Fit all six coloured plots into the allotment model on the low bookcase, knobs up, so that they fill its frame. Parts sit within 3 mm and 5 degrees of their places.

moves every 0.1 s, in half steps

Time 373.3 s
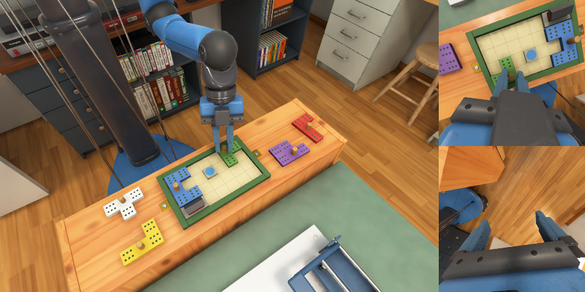C554 R369619254501600499478499403094e361579332 L495627335502593463400500496020e453589423

L543446503502482501500
L573458503502470501505
L600480501502458501500
L614498503504452500504
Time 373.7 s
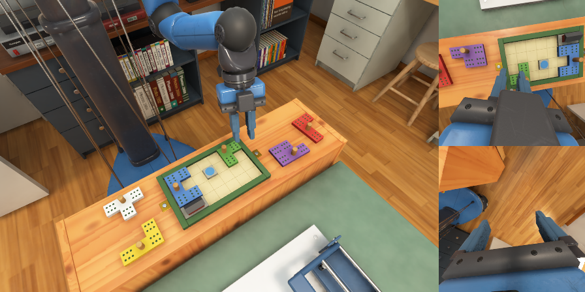C554 R369619254501600499478499403094e361579332 L510618336509593465403500474025e459587417

L617506505504452500500
L604514503502458501500
L584520498500466500500
L560522498501476498500
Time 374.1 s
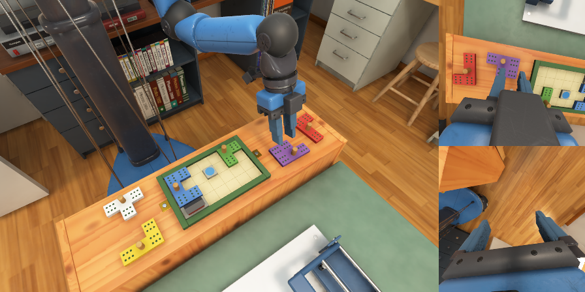C554 R369619254501600499478499403094e361579332 L531621336517594471415499447028e469584409

L535522496501486498500
L517518496501494498503
L509512496
L504508498
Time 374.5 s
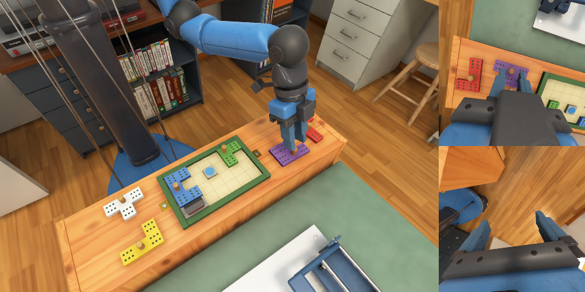C554 R369619254501600499478499403094e361579332 L539625335520594474420500440029e472583407

hold
hold
hold
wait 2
L502516497
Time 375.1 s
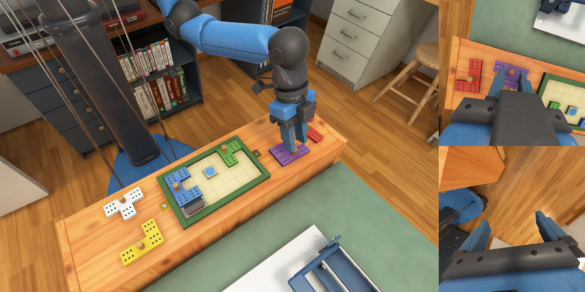C554 R369619254501600499478499403094e361579332 L539626335520594474420500440031e472583407

L505532492
L505530492
L505520496500498500500
L502508497
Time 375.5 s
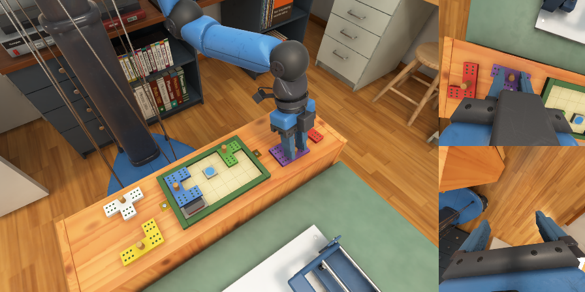C554 R369619254501600499478499403094e361579332 L540632334520594474421500439031e472582406

L500502500
hold
L500498500500500500469
hold
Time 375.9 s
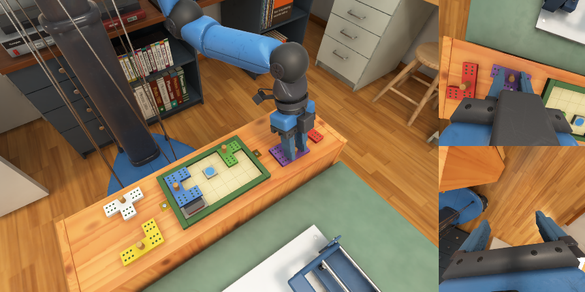C554 R369619254501600499478499403094e361579332 L540632333520594474421500439031e472582406

L500500500
hold
hold
hold
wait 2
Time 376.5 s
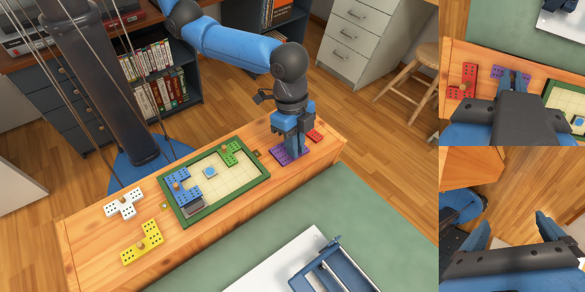C554 R369619254501600499478499403094e361579332 L540632333520594474421500439012e472582406

L500478500
L497454498
L482436491
L461432480
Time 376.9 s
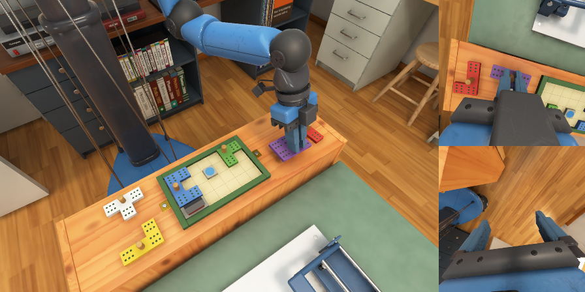C554 R369619254501600499478499403094e361579332 L539625333520594474421500439012e472582405

L427450462
L399476447500498500500
L387492439500496500500
L388502442
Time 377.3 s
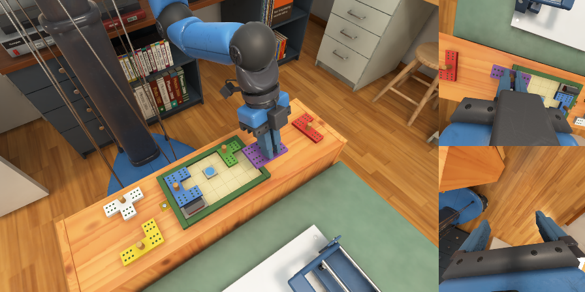C554 R369619254501600499478499403094e361579332 L518616322521594474422501438012e466583402

L401514450499498502500
L424528460
L455536477
L484536492
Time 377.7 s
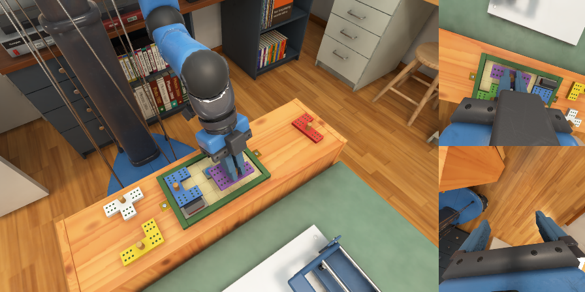C554 R369619254501600499478499403094e361579332 L501622313521594475422500437012e460583401

L498528499
L500516500
hold
hold
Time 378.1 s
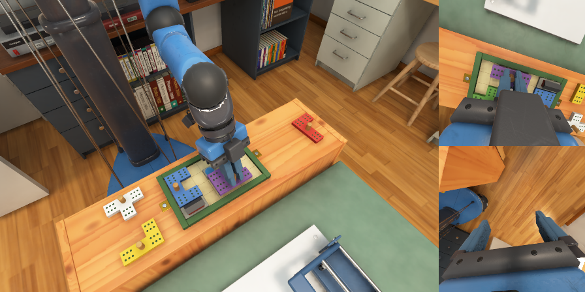C554 R369619254501600499478499403094e361579332 L501626313521594474422500437012e460583401

L500500500
hold
hold
L502502501
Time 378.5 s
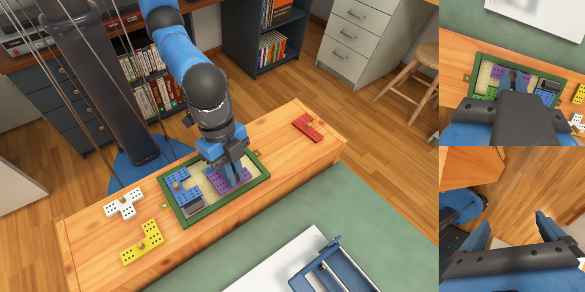C554 R369619254501600499478499403094e361579332 L501626312521594474422500437012e460583401

L502506501
L502508501
L502508501
L499510502
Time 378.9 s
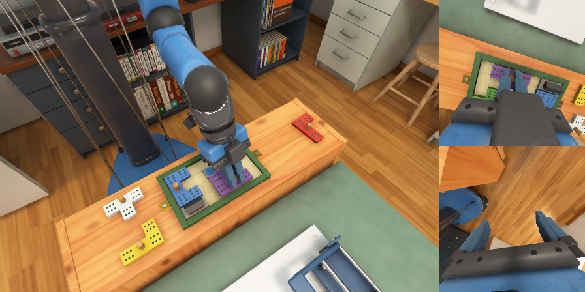C554 R369619254501600499478499403094e361579332 L502628313521594474422500437012e460583401

L499510502
L500508500
L500508500
L500506500
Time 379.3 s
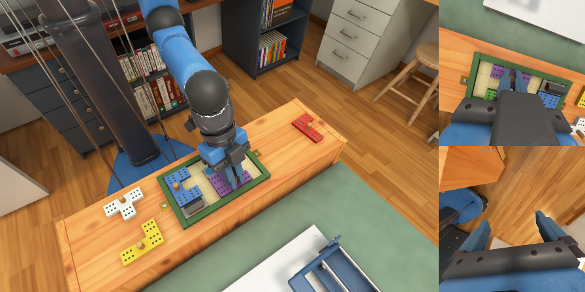C554 R369619254501600499478499403094e361579332 L501630313521594474422500437012e460583402

hold
L499502502
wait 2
L500502500500500500510
L500502500500500500508
hold
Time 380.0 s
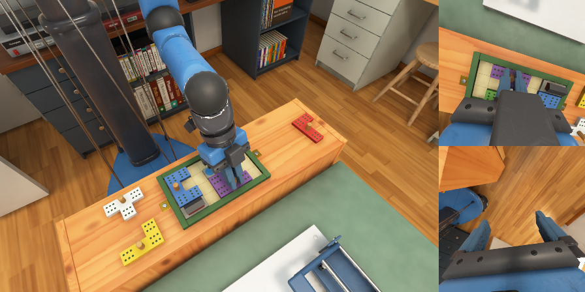C554 R369619254501600499478499403094e361579332 L501631313521594474422500437012e460583402

hold
hold
hold
L499486502
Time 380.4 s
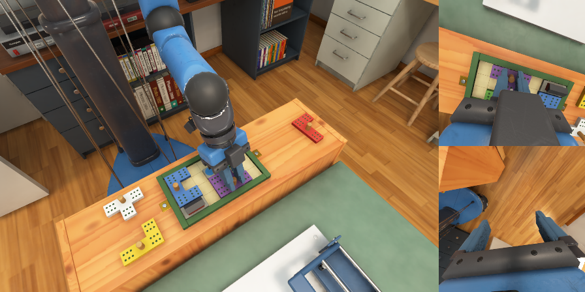C554 R369619254501600499478499403094e361579332 L501631313521594474422500437020e460583402

L499462502
L513446510500496500500
L538442530500490500500
L563456553500482500504
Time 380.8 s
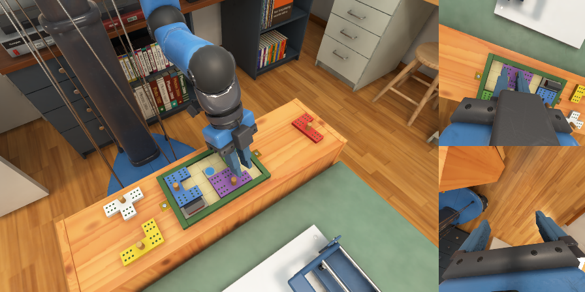C554 R369619254501600499478499403094e361579332 L507619317523594475426500433020e461583402

L584480573502476501500
L595498585502474501506
L600502588500474500500
L599504587500472500500
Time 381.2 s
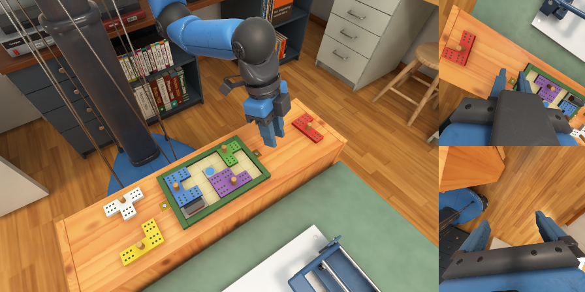C554 R369619254501600499478499403094e361579332 L528618336526595480440499420026e465584408

L599506587501472498500
L591510580501474498504
L579514566500478500500
L561520545500484500500
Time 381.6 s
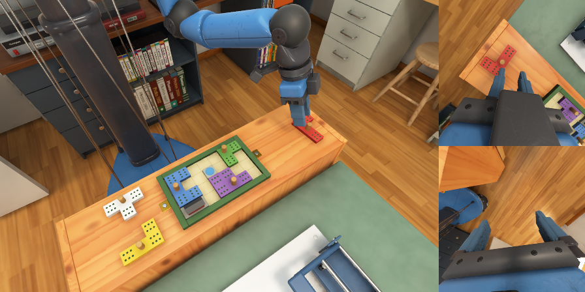C554 R369619254501600499478499403094e361579332 L547621352529595485456499410030e470584412

L541524525501492498500
L523522512501496498500
L512516503
L504508500
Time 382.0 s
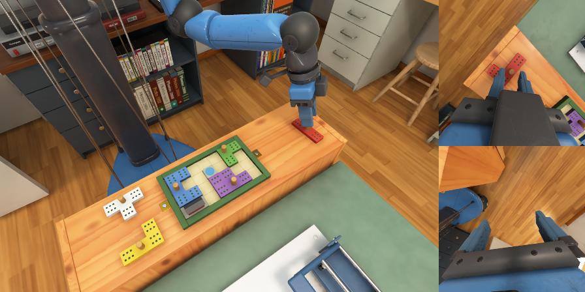C554 R369619254501600499478499403094e361579332 L552626355529595486458500409030e472584412

hold
hold
L506516499
L509532496
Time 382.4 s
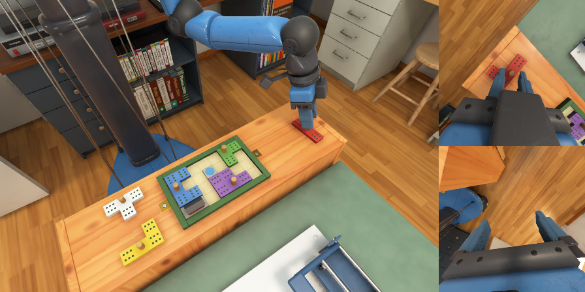C554 R369619254501600499478499403094e361579332 L552627354530594486458500409030e473583412

L509530496
L507520497
hold
L500500500
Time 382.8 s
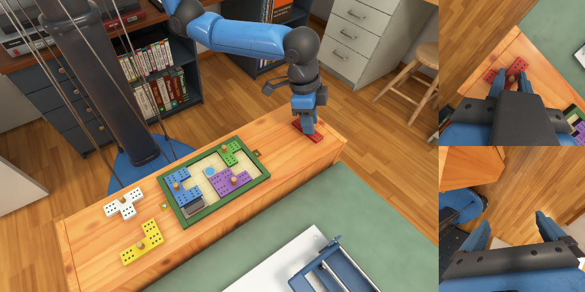C554 R369619254501600499478499403094e361579332 L554632354530595486458500409030e473583411

L500500500500500500470
hold
hold
hold
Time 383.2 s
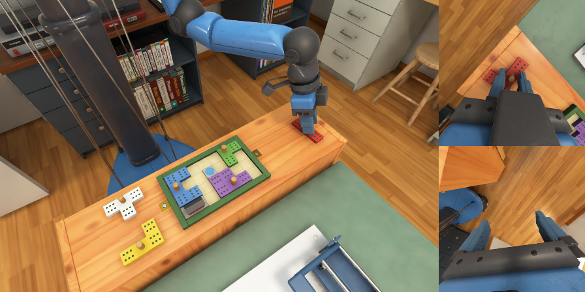C554 R369619254501600499478499403094e361579332 L554632354530595486458500409022e474583411

hold
hold
hold
hold
L500476500
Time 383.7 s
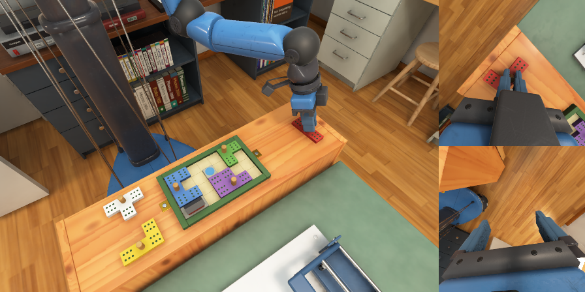C554 R369619254501600499478499403094e361579332 L554632354530595486458500409012e474583411

L498454499
L484438495500510500500
L467432489500522500500
L443452479500538500500
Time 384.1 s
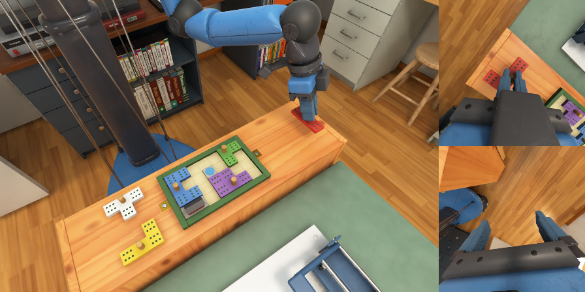C554 R369619254501600499478499403094e361579332 L549618352528594483448500415012e473583411

L420478469502552501500
L409492465502560501500
L406498462500562500500
L405500464499564502500
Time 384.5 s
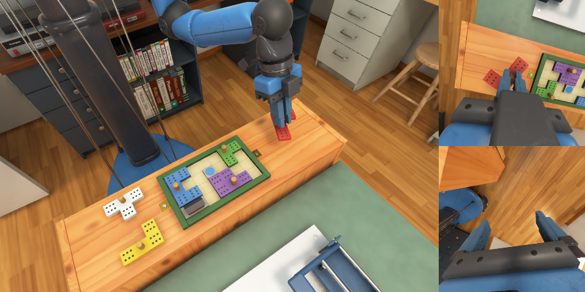C554 R369619254501600499478499403094e361579332 L528617344518595473416501446012e465586414

L406500465499564502500
L403500466499562502500
L403500466500562500500
L405500467502562501500
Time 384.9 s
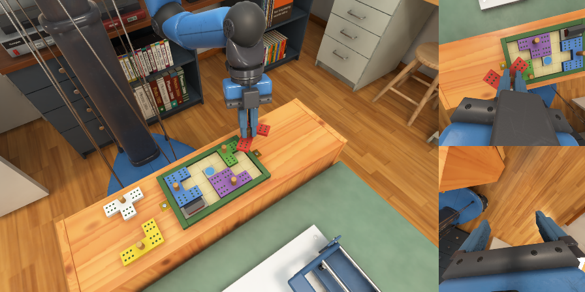C554 R369619254501600499478499403094e361579332 L510617337505595468401501486012e460587416

L407500468501562503500
L409502469499562502500
L412506471499558502500
L425518477499548502500
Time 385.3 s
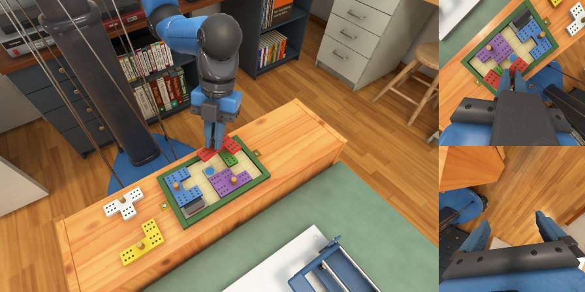C554 R369619254501600499478499403094e361579332 L488618329488595470407500537012e458587414

L444530484500536500500
L468536492500520500500
L490534496
L500524500500502500500
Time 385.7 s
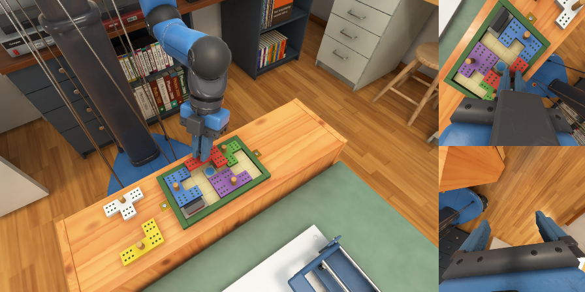C554 R369619254501600499478499403094e361579332 L482625328484595472413500549012e456587414

L502514501
L502506501
hold
hold
hold
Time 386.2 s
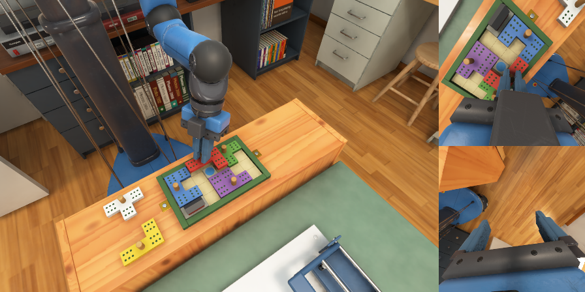C554 R369619254501600499478499403094e361579332 L482627328484595472413500549012e456587415

L500502500
L500504500
L500508500
L500510500
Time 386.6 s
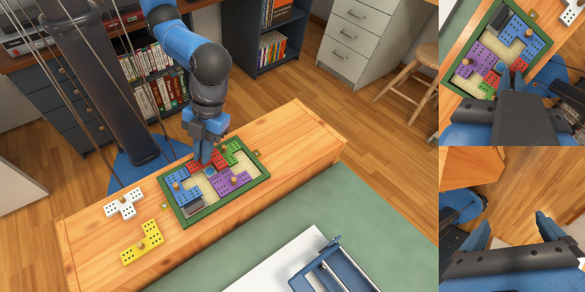C554 R369619254501600499478499403094e361579332 L482628328484595472413500549012e456587415

L499510502
L499508502
L500508500
L500508500
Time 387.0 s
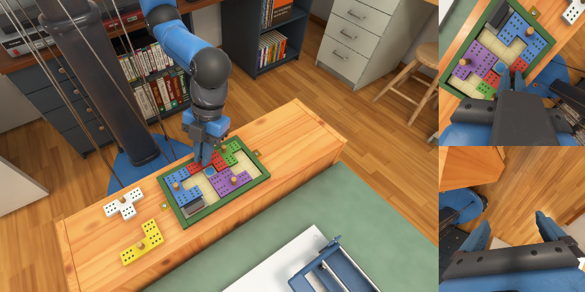C554 R369619254501600499478499403094e361579332 L482630328484595472413500549012e456587415

L500506500
L500504500
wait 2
L499502502500500500510
L499502502500500500508
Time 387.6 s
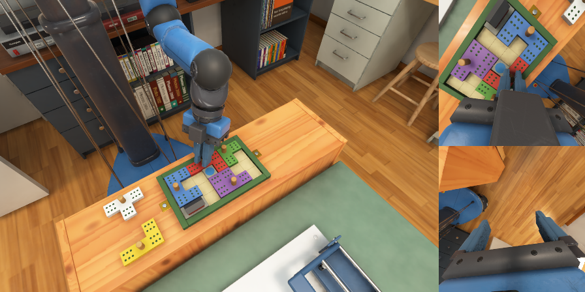C554 R369619254501600499478499403094e361579332 L482631328484595472413500549012e456587415

hold
hold
hold
L500498500
L500486500
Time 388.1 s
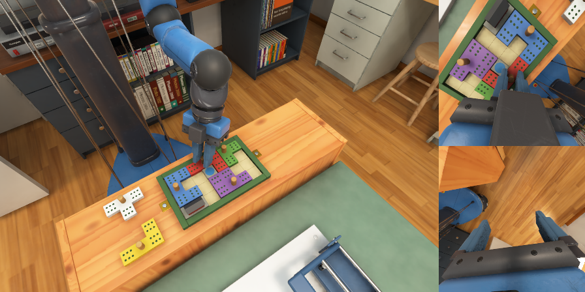C554 R369619254501600499478499403094e361579332 L482631328484595472413500549020e456587415

L500462500
L492448486500498500500
L478444463499496502500
L463456439499496502504
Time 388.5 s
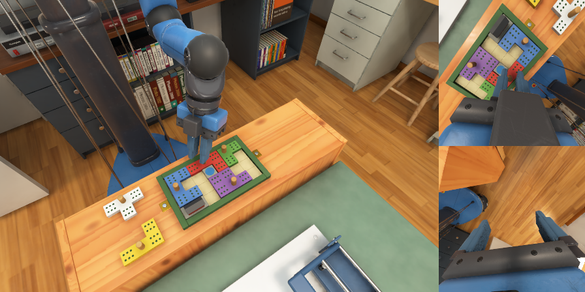C554 R369619254501600499478499403094e361579332 L480623325484595471412500548020e457586411

L450478417499494502500
L441494402497494501507
L438500395497494501500
L439504398497492501500
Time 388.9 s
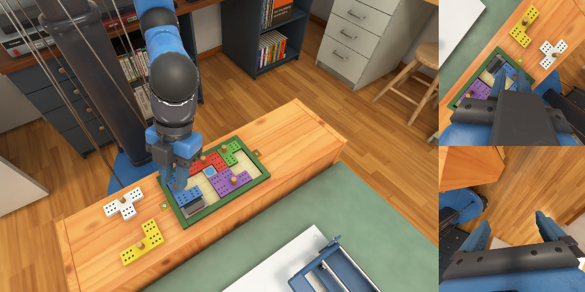C554 R369619254501600499478499403094e361579332 L467619303485594470410500544027e457582397

L441506402496492502500
L448510413496494502503
L457516429497494501500
L469520448
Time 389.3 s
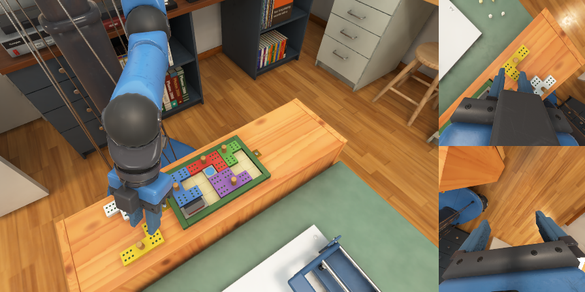C554 R369619254501600499478499403094e361579332 L456621284486594468408500539030e454574382

L482522468497498501500
L493520481
L496514491
L499506497
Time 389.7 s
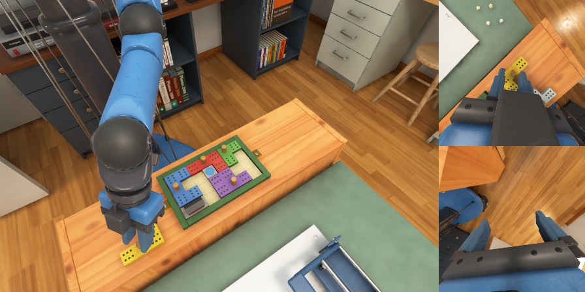C554 R369619254501600499478499403094e361579332 L453625279486593467407500538030e453572378

hold
hold
hold
L496512500
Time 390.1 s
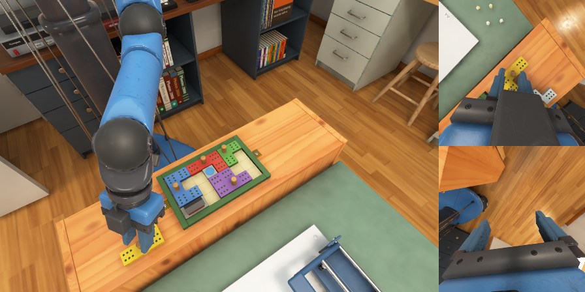C554 R369619254501600499478499403094e361579332 L453626279486593466407500538030e453572378

L493522500
L494524499
L495520497
L496514495
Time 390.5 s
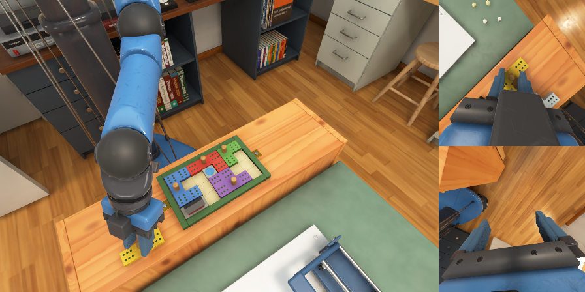C554 R369619254501600499478499403094e361579332 L451631278486593466407500538030e453571378

L499508497
hold
L500500500
L500500500500500500470
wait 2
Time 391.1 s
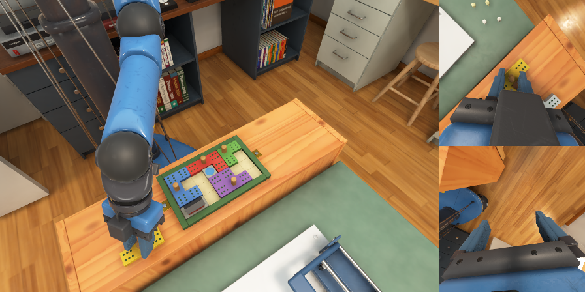C554 R369619254501600499478499403094e361579332 L451632278486593466407500538030e453571377

hold
hold
hold
L499500502
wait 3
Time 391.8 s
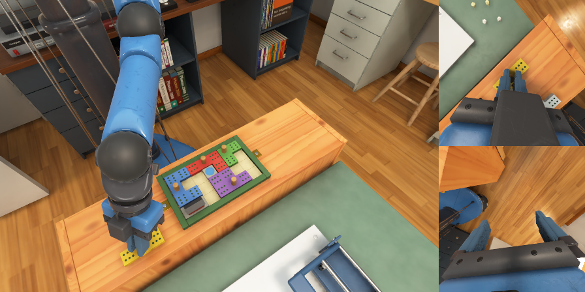C554 R369619254501600499478499403094e361579332 L451632278486593466407500538012e453571377

L500478500
L502454501500498500500
L509436508500488500500
L519432519500476500500
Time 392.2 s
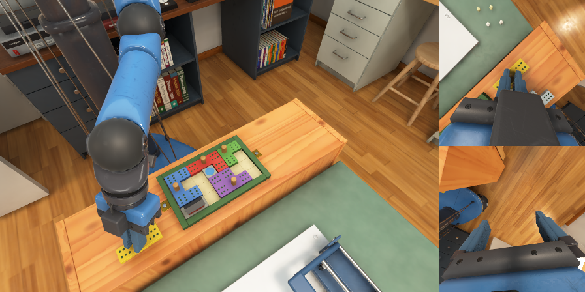C554 R369619254501600499478499403094e361579332 L452623278487593466406500534012e452572378

L533450530500458500500
L545476542500442500500
L549492547500436500500
L550498548500434500500
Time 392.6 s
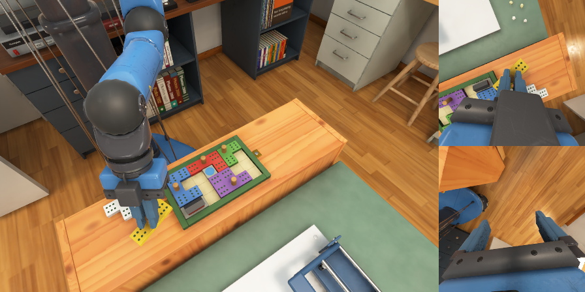C554 R369619254501600499478499403094e361579332 L461616287502593463400500495012e452577387

L552500549500434500500
L552500549501434498500
L549500549502434501500
L550500552502434501500
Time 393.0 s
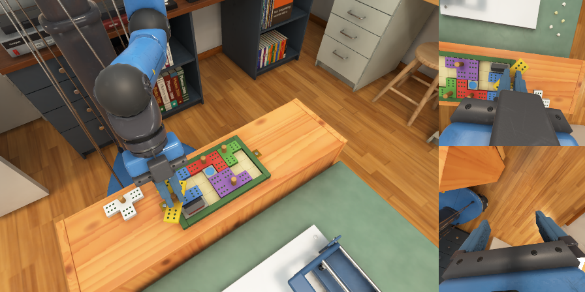C554 R369619254501600499478499403094e361579332 L472616298519593469415499447012e452581393

L551500551501434498500
L548504548501436498500
L539516543500444500500
L532526536500456500500
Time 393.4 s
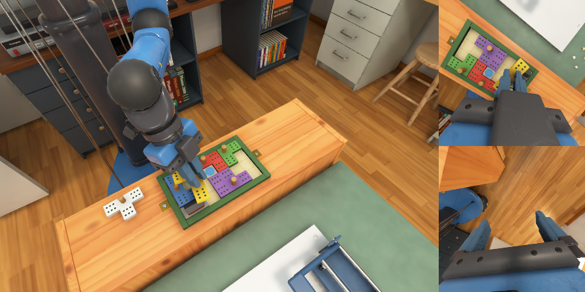C554 R369619254501600499478499403094e361579332 L483618309531593481449500414012e453582396

L520536522500474500500
L506538509500490500500
L501528503
L497516501
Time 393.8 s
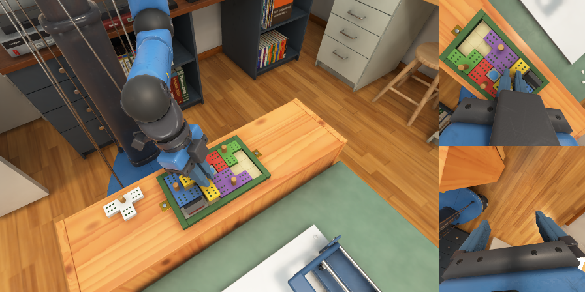C554 R369619254501600499478499403094e361579332 L485625312533593485461500408012e453583398

L498506499
hold
hold
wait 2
L502502501
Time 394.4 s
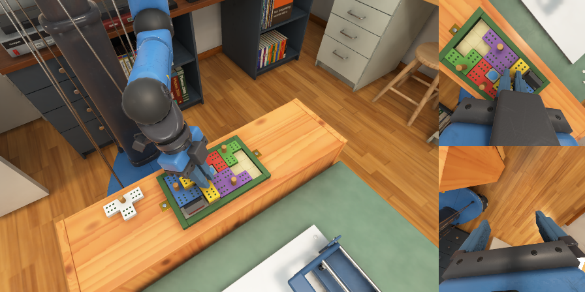C554 R369619254501600499478499403094e361579332 L485626311533593485460500408012e453583398

L502506501
L499508502
L500508500
L500510500
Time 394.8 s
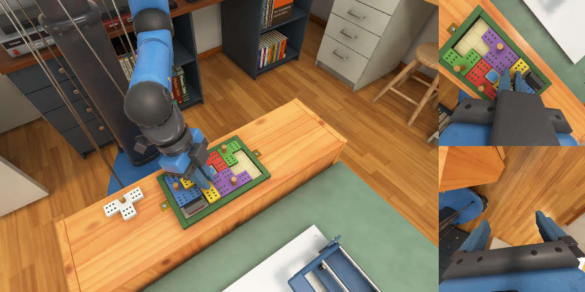C554 R369619254501600499478499403094e361579332 L485628311533593485460500408012e453583399

L500510500
L499508502
L500506500
L500506500
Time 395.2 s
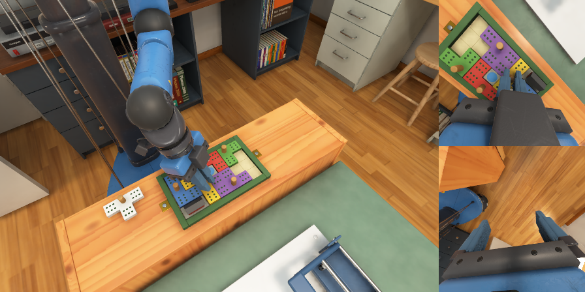C554 R369619254501600499478499403094e361579332 L485630311533593485460500408012e453583399

L500504500
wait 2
L500500500500500500510
L500500500500500500509
hold
